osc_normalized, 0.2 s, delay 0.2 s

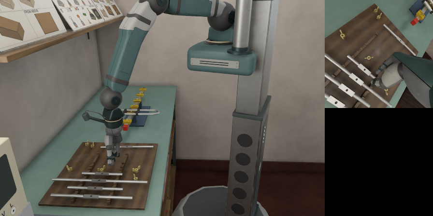R 296 507 74, -22 56 -80, 29 -74 -60, 8, tips 15 30 125, 16 63 125, 6 44 74. Base. Camera -258 1147 623, 43 -82 -39, -89 -46 -3

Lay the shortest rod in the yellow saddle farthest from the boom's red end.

[-0.004, 0.012, -0.100, 0.000, 0.000, 0.000, 0.82, 0.000, 0.000, 0.000, 0.000, 0.000, 0.000, 0.000, 0.000, 0.000, 0.000, 0.000, 0.000]
